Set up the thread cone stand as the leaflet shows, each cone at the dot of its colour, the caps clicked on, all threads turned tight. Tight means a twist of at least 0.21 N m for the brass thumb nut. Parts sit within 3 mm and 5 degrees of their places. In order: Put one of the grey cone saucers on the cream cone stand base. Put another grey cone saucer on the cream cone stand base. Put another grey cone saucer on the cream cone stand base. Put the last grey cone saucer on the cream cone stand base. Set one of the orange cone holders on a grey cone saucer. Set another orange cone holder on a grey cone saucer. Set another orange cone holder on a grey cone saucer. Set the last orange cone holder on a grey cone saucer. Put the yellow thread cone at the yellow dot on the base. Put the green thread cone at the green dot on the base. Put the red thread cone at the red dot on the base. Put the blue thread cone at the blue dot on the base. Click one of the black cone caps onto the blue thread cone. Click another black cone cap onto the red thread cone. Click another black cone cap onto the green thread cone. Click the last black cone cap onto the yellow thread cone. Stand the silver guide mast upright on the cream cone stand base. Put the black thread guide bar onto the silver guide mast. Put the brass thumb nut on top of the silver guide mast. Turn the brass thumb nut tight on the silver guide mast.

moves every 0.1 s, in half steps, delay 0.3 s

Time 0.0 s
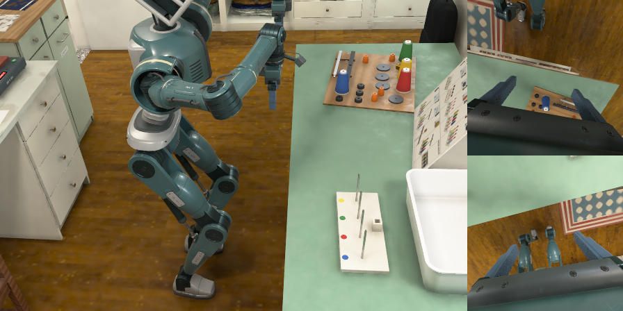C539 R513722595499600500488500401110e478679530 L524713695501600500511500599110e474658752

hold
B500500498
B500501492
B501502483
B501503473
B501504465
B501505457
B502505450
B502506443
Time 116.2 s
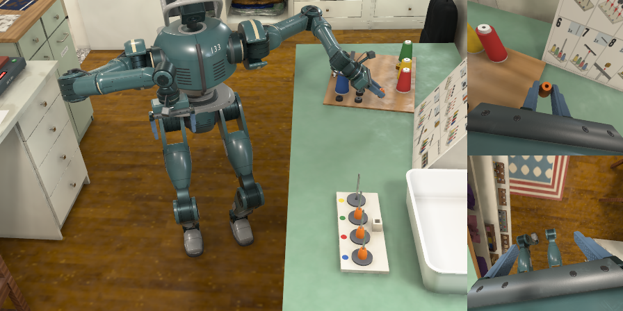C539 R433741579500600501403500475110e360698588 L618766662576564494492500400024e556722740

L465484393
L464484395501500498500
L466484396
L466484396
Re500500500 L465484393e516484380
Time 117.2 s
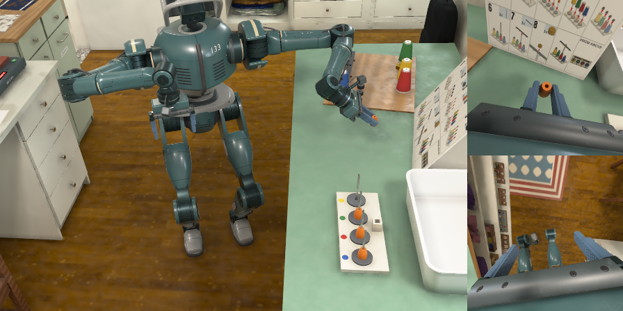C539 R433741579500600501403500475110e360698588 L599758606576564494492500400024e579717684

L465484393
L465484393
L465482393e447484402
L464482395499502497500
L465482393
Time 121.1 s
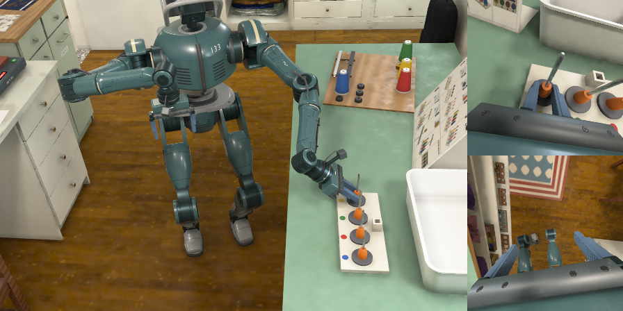C539 R433741579500600501403500475110e360698588 L577781542577564494492500400024e540729618

hold
hold
hold
hold
hold
hold
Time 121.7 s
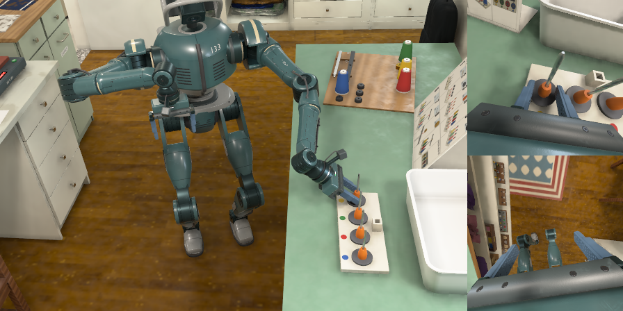C539 R433741579500600501403500475110e360698588 L577781542577564494492500400046e540729618

hold
L497496501
L489478502
L480456501
L483424500
L493400502
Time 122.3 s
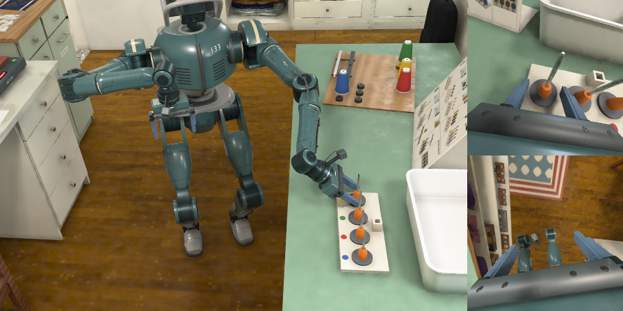C539 R433741579500600501403500475110e360698588 L576781542577564494492500400062e541729618

L506388513
L513398528
L528424557501500503500
L540454583
L548482596501502503500
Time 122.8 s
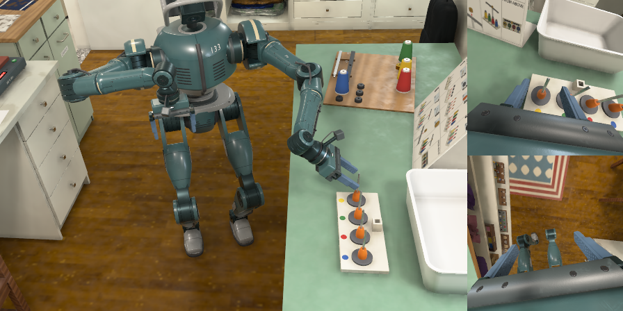C539 R433741579500600501403500475110e360698588 L574761543577564493491500400062e545718620

L548500601501502503500
L548508603501502504500
L549508605501502504500
L549506605503502503500e552502608
L549506603503502503500e542502611
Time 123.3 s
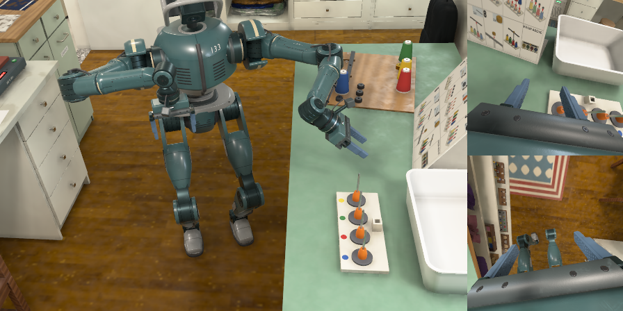C539 R433741579500600501403500475110e360698588 L583749563575565492490500401062e564712639

L548508603501502503500
L548508603501502504500
L548506603501502504500
L548504603501502503500
L548506603501502503500
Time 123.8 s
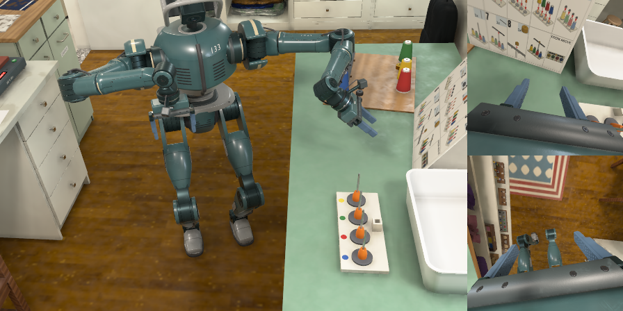C539 R433741579500600501403500475110e360698588 L596750591573567490487500401062e577713668

L548506601501502503500
L548504601501504503500
L548504603501504504500
L548506603e462528597
L548506603501502503500
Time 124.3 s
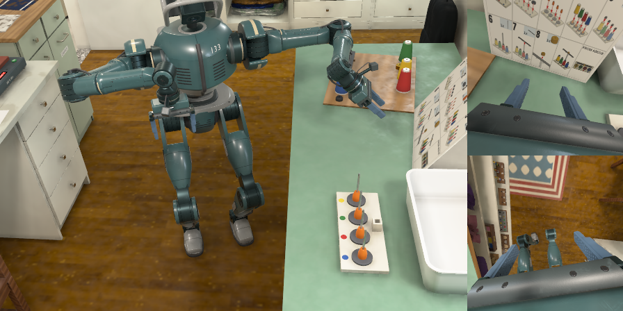C539 R433741579500600501403500475110e360698588 L609752618571569489485500401062e578719698

L546506600501502503500
L548506601501502503500
L548504601501502503500
L549504603501504503500e451520559
L549504603501504504500e450522554
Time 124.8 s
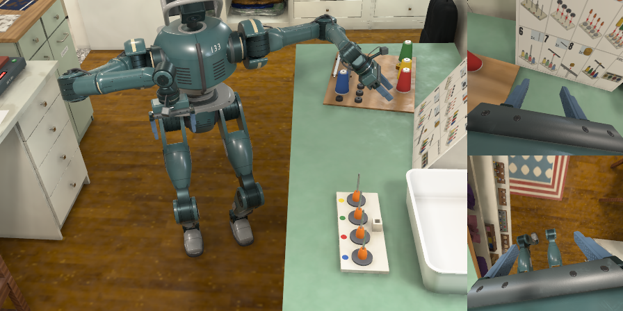C539 R433741579500600501403500475110e360698588 L621753646569571488482500402062e568726724

L549504603e454522545
L549504603499502502500
L548506603501502503500
L549504603501502503500
L548504601501504503500e479504516
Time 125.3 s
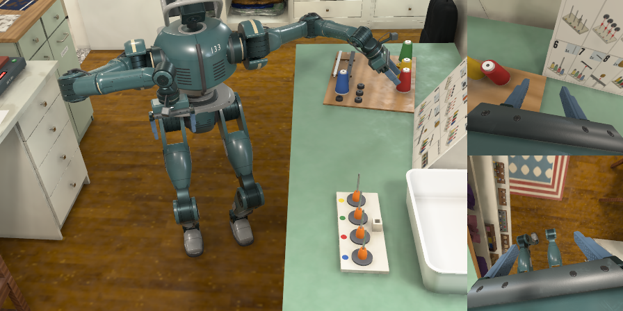C539 R433741579500600501403500475110e360698588 L634754673566573486479500402062e555731740

L549504603e486508510
L549506603501502503500e495506502
L548504601501502503500e503502497
L546506596501504503500
L535514573
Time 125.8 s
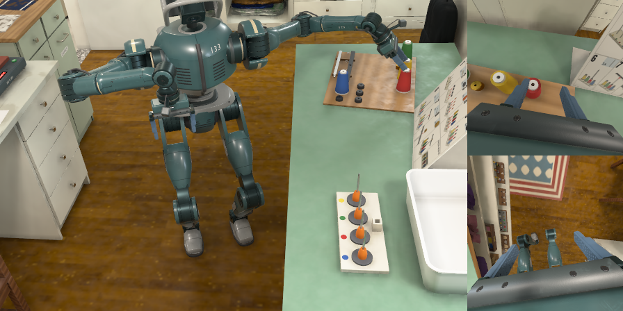C539 R433741579500600501403500475110e360698588 L646755700564575484476500403062e549732745

L521522546
L510516519
L502506507
L500500500
hold
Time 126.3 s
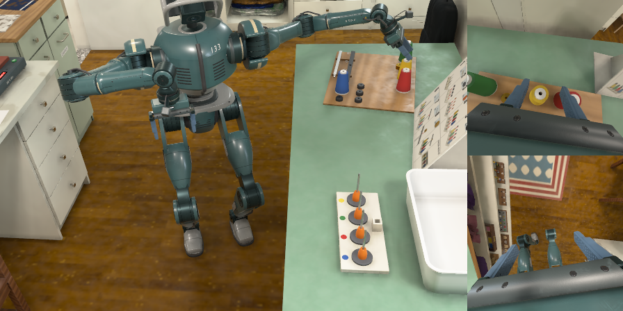C539 R433741579500600501403500475110e360698588 L656759721562576483474500403062e550732744

L500502500
L496516499
L494532498
L494542498500498500500
L496546499e492526499
L498542499e494524498
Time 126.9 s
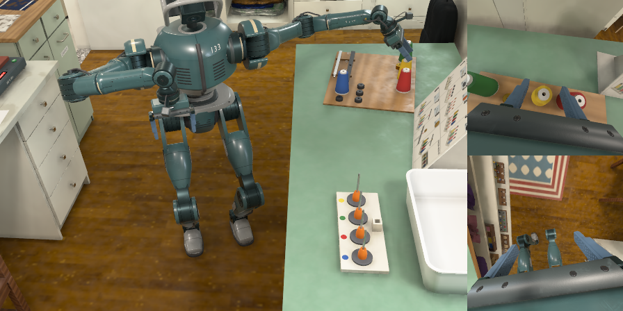C539 R433741579500600501403500475110e360698588 L656761722562576484474500403062e550733744

L498534499
L498520499
hold
hold
hold
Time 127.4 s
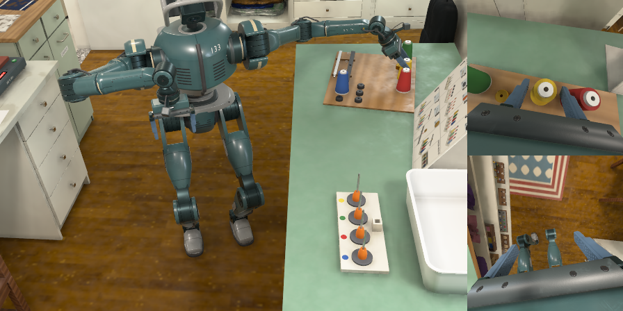C539 R433741579500600501403500475110e360698588 L655771722563576484475500403062e548738744

L500500500500500500477
hold
hold
hold
hold
hold
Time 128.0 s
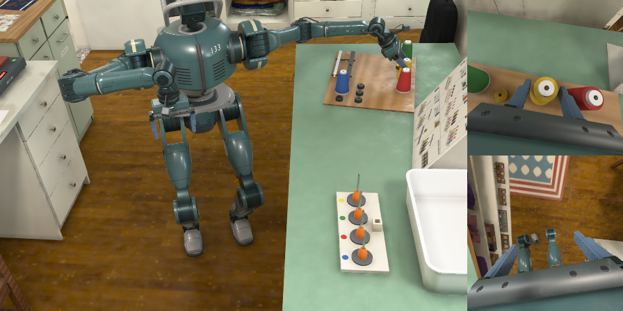C539 R433741579500600501403500475110e360698588 L655773722563576484475500403050e548738744

L500486500
L500464500500500500504
L500436500
L500408500
L496396492e514466497
L489400477
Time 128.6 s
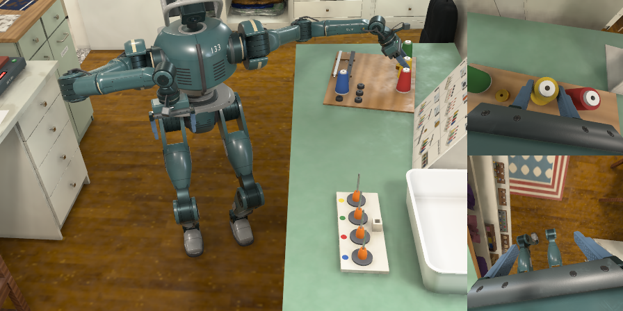C539 R433741579500600501403500475110e360698588 L655769722562576484475500403046e548737744

L479424452500498500500
L466458424
L459486404500498500500
L454496398500496500500e503500497
L454498398
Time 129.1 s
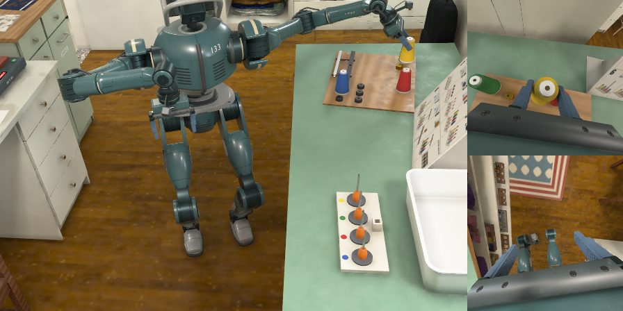C539 R433741579499600501403500475110e360698588 L653746717562577484476500403046e551728744

L454496400
L454496398499498502500
L455498401e532490471
L454498398500498500500e536496464
L454496398500498500500
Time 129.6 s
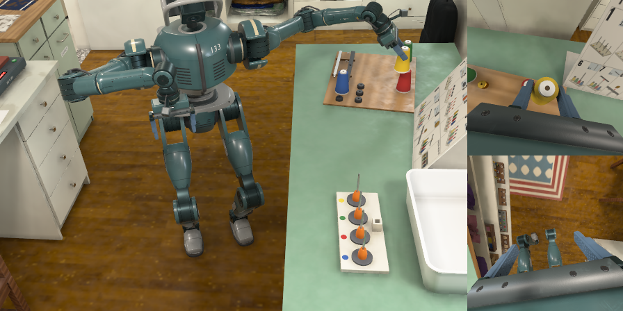C539 R433741579499600501403500475110e360698588 L642743690563576486478500402046e552726743

L454494398500496500500
L456494399
L455496401500498500500
L454496398500498500500
L455496401
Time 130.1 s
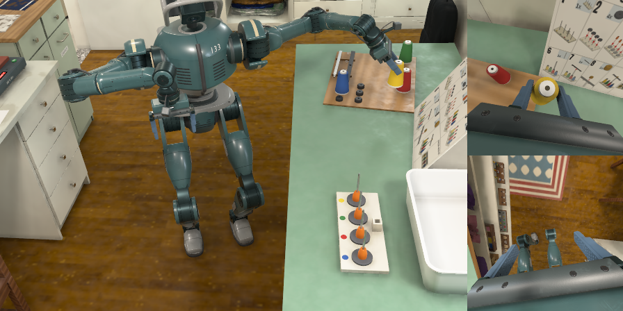C539 R433741579500600501403500475110e360698588 L630742664563577488481500402046e562723733

L454494398500498500500
L454494398498498499500
L454496398498496499500
L455496401
L456494399500498500500
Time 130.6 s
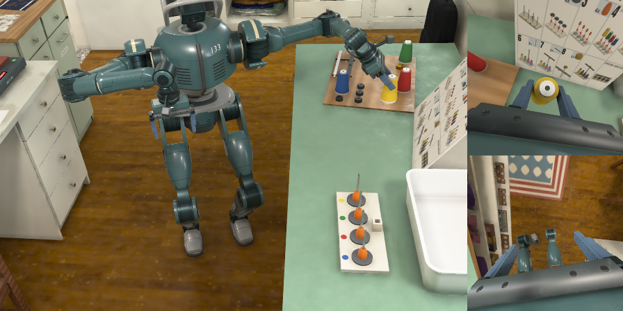C539 R433741579499600501403500475110e360698588 L618741637563577489483501401046e573719714

L456494399500498500500e508492390
L456496399501498498500e501488394
L456494399499498497500
L454494398498498499500
L454494400500498500500
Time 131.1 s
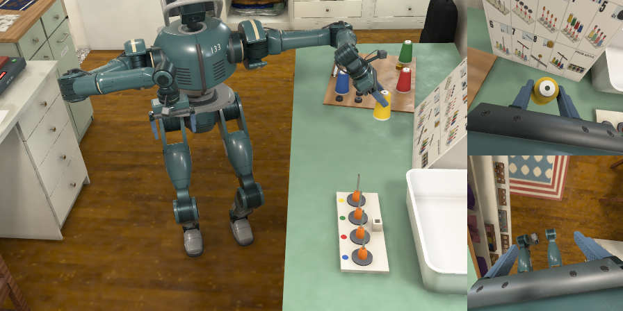C539 R433741579499600501403500475110e360698588 L607740610563577491485500401046e579717687

L454496398500498500500
L456496399500498500500
L456494399498498499500
L455492396499498497500
L454494398499498497500
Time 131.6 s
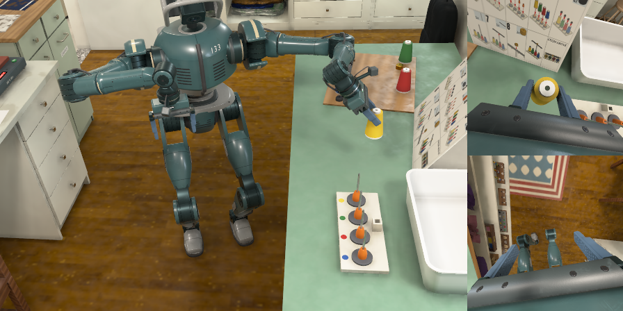C539 R433741579499600501403500475110e360698588 L595739583564577492488500401046e574715658

L456494399498498499500
L457494397498498499500
L462496412
L471506438
L487508465498500499500
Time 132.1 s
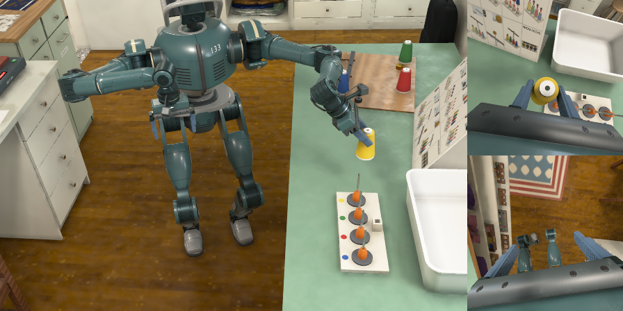C539 R433741579499600501403500475110e360698588 L583738556564577494491500400046e558712632

L497506486
hold
hold
L503506499
L501514498
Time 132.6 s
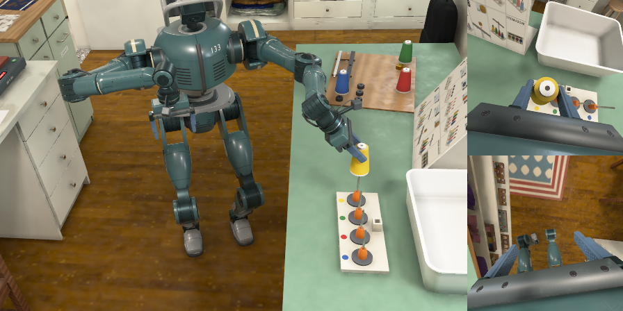C539 R433741579499600501403500475110e360698588 L577739542564576495492500400046e542711619

L501532498
L500550500
L502572501
L500584500
L500578500
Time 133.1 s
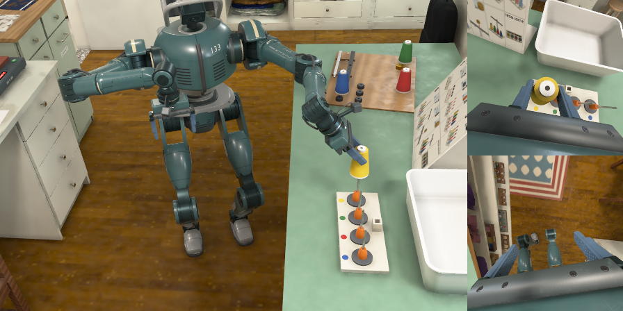C539 R433741579500600501403500475110e360698588 L577743542564576494491500400046e542712619

L500564500
L499546502
L499536502
L500528500
L500524500
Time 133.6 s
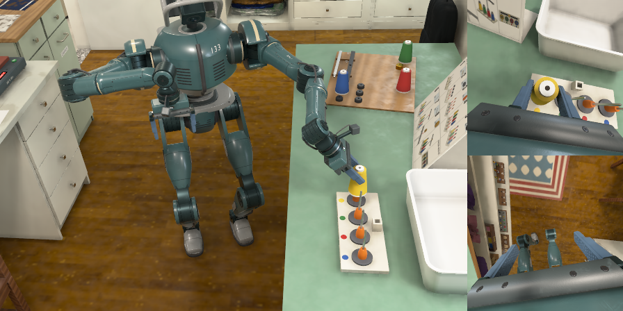C539 R433741579500600501403500475110e360698588 L577762542565576494492500400046e544722620

L498514499
hold
hold
hold
L500502500502500501510
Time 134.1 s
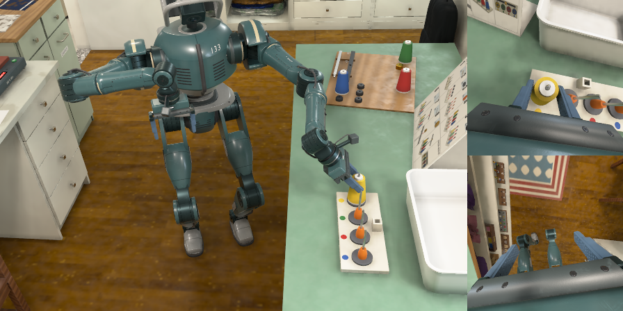C539 R433741579500600501403500475110e360698588 L577769542565576494492500400046e544725620

L500502500502500501509
hold
hold
L494488500
L484468503
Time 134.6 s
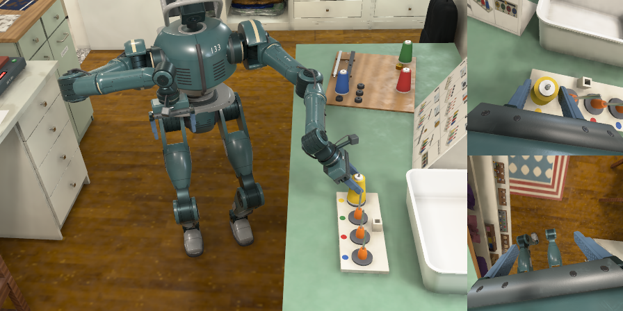C539 R433741579500600501403500475110e360698588 L577769542564576495492501400055e543725619

L483440506
L494412515498498499500
L515418540
L532452576500496500500
L543488599502494501500
L546502606501494503500
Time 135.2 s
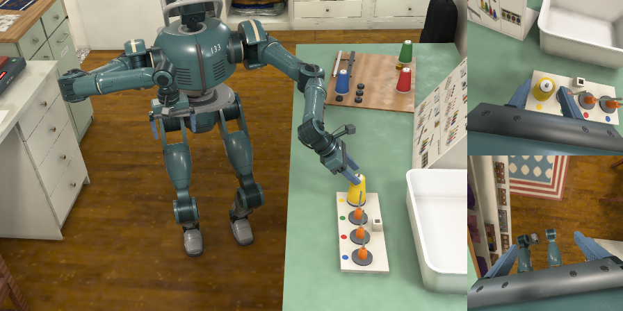C539 R433741579500600501403500475110e360698588 L575758543565576495492500400055e546720621

L547506611501494503500
L546506608502494501500
L547506609502494501500
L546506608
L546506608500494500500
